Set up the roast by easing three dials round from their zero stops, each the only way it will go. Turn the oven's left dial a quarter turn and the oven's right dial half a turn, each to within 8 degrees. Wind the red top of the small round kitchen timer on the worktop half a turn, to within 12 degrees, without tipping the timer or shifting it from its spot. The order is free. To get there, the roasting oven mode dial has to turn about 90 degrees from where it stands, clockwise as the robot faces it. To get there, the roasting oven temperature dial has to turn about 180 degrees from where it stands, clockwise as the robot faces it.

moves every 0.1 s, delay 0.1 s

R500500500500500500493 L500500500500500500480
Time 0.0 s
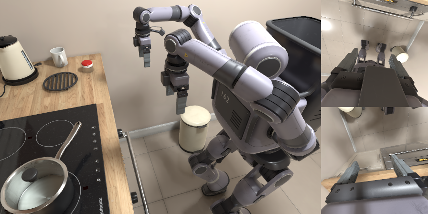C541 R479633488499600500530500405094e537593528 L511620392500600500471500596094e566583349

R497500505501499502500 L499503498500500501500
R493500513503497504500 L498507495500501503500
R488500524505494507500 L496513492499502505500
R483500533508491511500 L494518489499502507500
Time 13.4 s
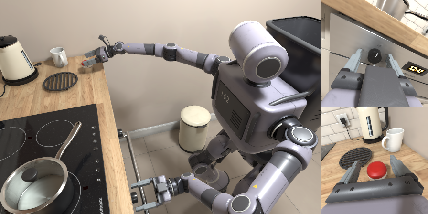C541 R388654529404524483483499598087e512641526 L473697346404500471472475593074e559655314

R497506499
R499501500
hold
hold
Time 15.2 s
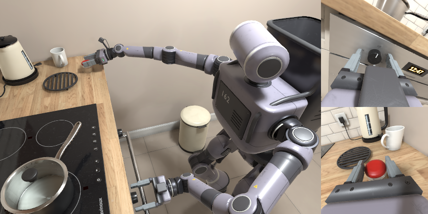C541 R387656529404523484484500599061e510644522 L473697346404500471472475593074e559655314

hold
hold
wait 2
R500524499502498494500
hold
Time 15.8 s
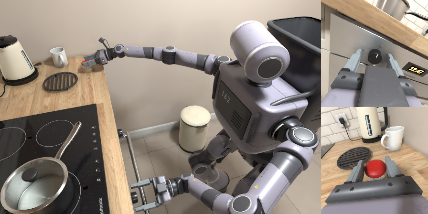C541 R387656529404522484484500599061e510644522 L473697346404500471472475593074e559655314

hold
Re499509497
L498501501500500499460
R500524500502501494500 L497502501500500499460
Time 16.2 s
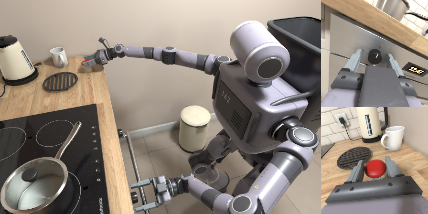C541 R387656529404523484484500599061e510645522 L473697346404500471472475593074e559655314

R500525500502505494500 L496502502500499499460
R500526501502508493500e505500508
R500527502501509493500e504495506
R500527502501509493500e501490503 L498502501499500500460
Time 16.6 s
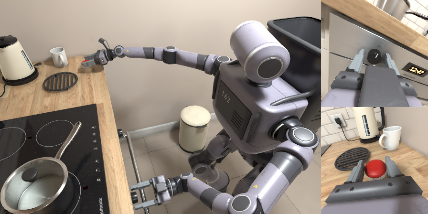C541 R387656529403523491491500600061e511645524 L472697346405500470471475592044e558655315

R500527503501508494500e500488501 L498502500499500499490
R500526504501507494500e499486498 L498502500500500499490e499498500
R500526504501507494500e498489497 L498502500500500500490e500500499
R500525504501508494500e498496497
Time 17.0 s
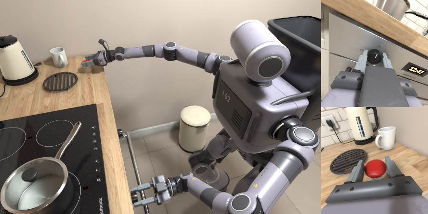C541 R387656530403523502502501600061e512638525 L472697346405500470471475592041e558655315

R500524504501510495500e499502498 L498502500496500498500
R500523504501512496500e498505497 L498502500489500496500
R500523504500514496500e496508494 L498502500479500494500e498496501
R500523504500515496500 L498502500470501491500e500499500
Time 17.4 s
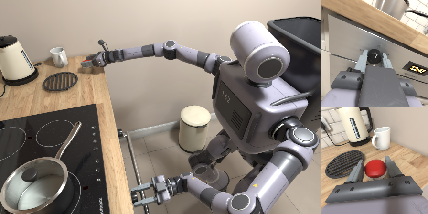C541 R387656530404523514515501599061e511637524 L472697346405500470470482594041e557654315

R500523504500517496500 L498502500464501489500e501501499
R500523504500519495500 L498502500463501489500
R500523504499519495500 L498502500463501489500e500497499
R500523504499519496500 L498502499462501488500e502500498
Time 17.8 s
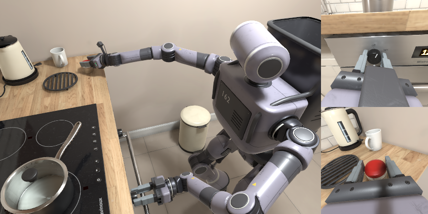C541 R388656531410523536537501593061e508638519 L472697347405500470471529591041e557654316

R500523504499517496500 L498502499462501488500e502501498
R500523503499513496500 L498502499462501488500e502501498
R500519503499508496500 L498502499464501489500
R500513503499504497500 L498501499466501489500e501497498
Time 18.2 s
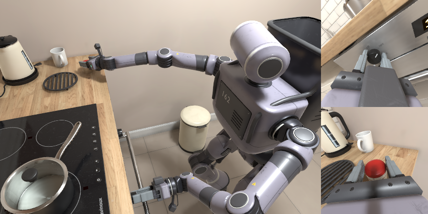C541 R388656532420524556558501582061e503640506 L472697347405500470480575563041e557654316

R500510503 L498501499471500490500
L498501499479500493500e501497498
R500510502 L498501498487500495500
hold
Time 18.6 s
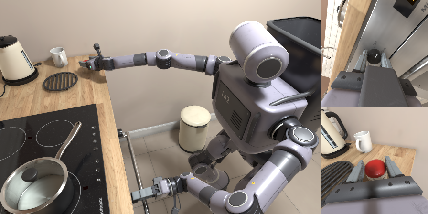C541 R388656532422525558560501580061e502640504 L472697347405500470491596528041e557653316

hold
hold
Re500499499 Le501498498
hold
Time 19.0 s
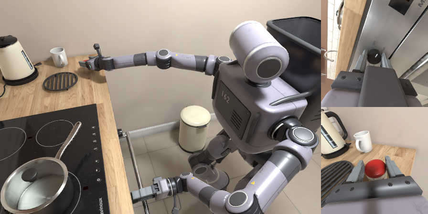C541 R388656532422525558560501580061e502640504 L472697347405500470492597523041e556653316

hold
R500505501500500499526e500495500 L498501498500500499534
R500501501500500500500e500492501
R500500501
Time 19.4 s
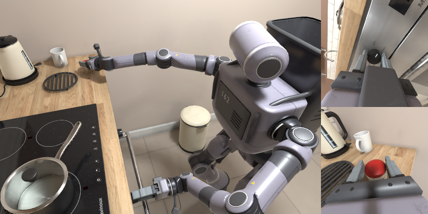C541 R388656532422525558560501580061e502638504 L472697347404500470492597523041e556653316

hold
hold
R500499500 L501499501
R499500499500496500500 L503500502
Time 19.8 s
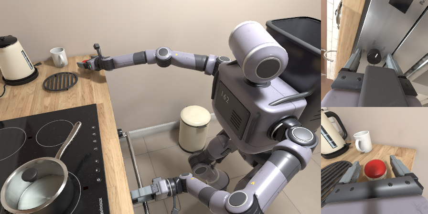C541 R388656532422525558560501580087e502637504 L472698346405500470493597523075e557653316

R498500498501491500500 L507500503
R499500499501486500500 L511500504
R499501498500483500500 L515500504
R499501498499482500500 L516501504
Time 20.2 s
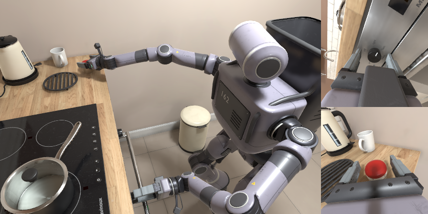C541 R388656531416524549550500586087e505634511 L474697347404501470493597524075e557653315

R499501498500481499500 L516501505
R499500498500481500500 L516501505
R500500498500482500500 L516500505
R500501497500484500500 L514500504
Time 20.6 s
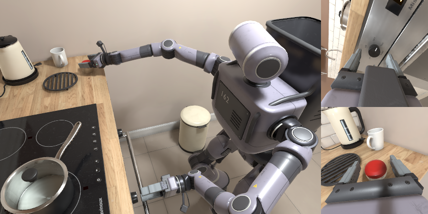C541 R387656531406524525526500597087e510633522 L481698350404501470493597524075e559654314

R500501497500485500500 L512500503e507509496
R499498499500487501500 L510500503e508511496
R499496499500487501500 L509500502
R500498498500487500500 L508500502
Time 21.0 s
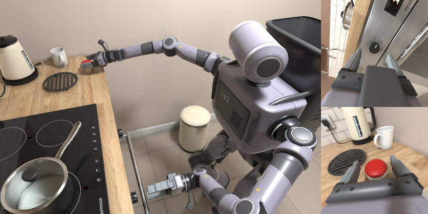C541 R387656530403524504504500600087e511630523 L486697351405501470493597523075e562657312

R501502499500488498500 L506500502
R501504499500489498500 L505500502
R501502499500492500500 L503500502
R501500499500496500500
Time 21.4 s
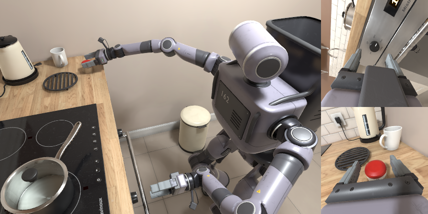C541 R387656529404524487487500599087e509631520 L489697352405501470493597523075e563658311

L500500500
hold
hold
R499501500500500501460
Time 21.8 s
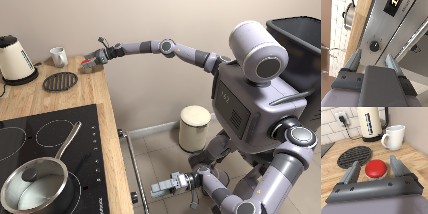C541 R387656529404524484483500599087e509632520 L490697352405501470493597523075e563658311

R499501500500500501460
R500501500500500500460
R500500499
hold
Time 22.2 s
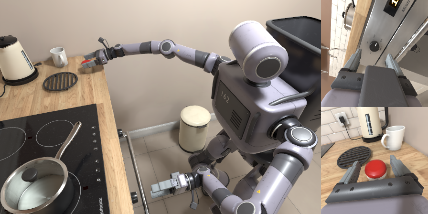C541 R387656529404524484483500599087e509633520 L490697352405501470493597523075e563658311

R500500500500500500460
R500500500500500500490
R500501500500500500490
R500507500500500499490
R500513500501500498500
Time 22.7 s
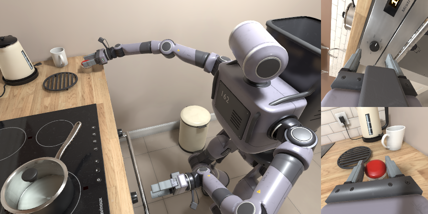C541 R387656529404524484483500599061e509633520 L490697352405501470493597523075e563658311

R500519500501500497500
R500524500
R500524500502503496500
R500524500501506495500
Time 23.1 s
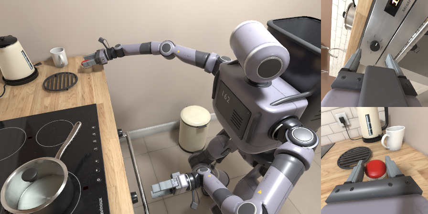C541 R387656529404523484484500599061e508635519 L490697352405500470493597524075e563658311

R500526500501508494500
R500527500501509494500
R500527502501510494500
R500527504501511494500
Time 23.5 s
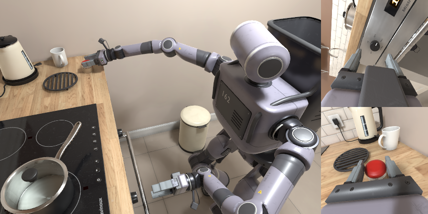C541 R387656529403523495495500600061e510631521 L490697352405500470493597524075e563658311

R500526505501511495500
R499524505501510496500
R499523505501510497500
R499523504501512497500
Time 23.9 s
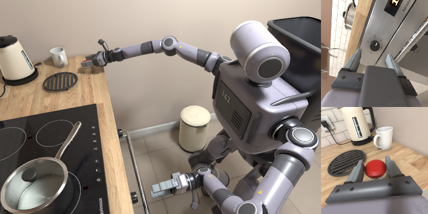C541 R387656530403524509510500600061e510630521 L490697352405500470493597524075e563658311

R499523504500514497500e496510494
R499523504500516496500e491511488
R499523504499518496500e490511482
R499523504499519496500
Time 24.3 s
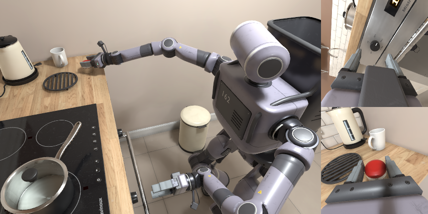C541 R387656530407523528529501596061e509632519 L490697352405500470493597524075e563658311

R499523503499519496500
R499523503499517496500
R499523502499514496500
R499522501499511496500
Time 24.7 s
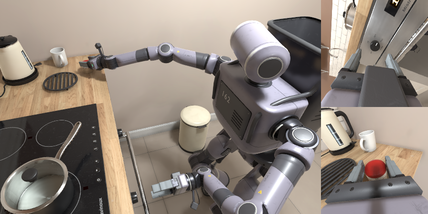C541 R388656531417524551552501585061e504634508 L490697352405500470493597524075e563658311

R499517501499506497500
R499512500499502498500
R499511500
hold
